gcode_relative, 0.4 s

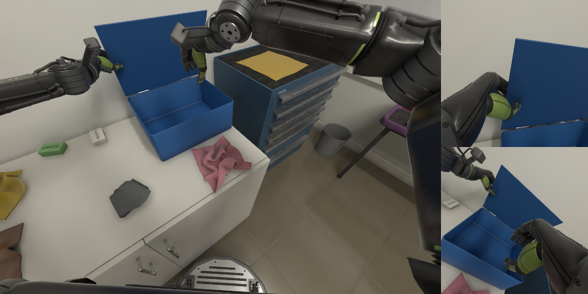R 570 104 354, 24 18 -95, 74 61 30, 39, tips 15 20 124, 21 75 125, 4 74 125, -13 75 121, -27 77 110. L 700 401 318, 76 -31 -57, -60 -67 -44, 0, tips 16 -42 122, 20 -57 125, 4 -57 124, -13 -58 122, -28 -56 109. Base. Head 3 49. Camera 100 5 573, 66 3 -75, 5 -100 0

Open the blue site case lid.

T1 G91 G1 X0.0 Y0.0 Z0.0 A0.0 B0.0 C0.0 S39.2
T2 G91 G1 X24.1 Y19.6 Z5.5 A-5.6 B7.2 C1.9 S0.0
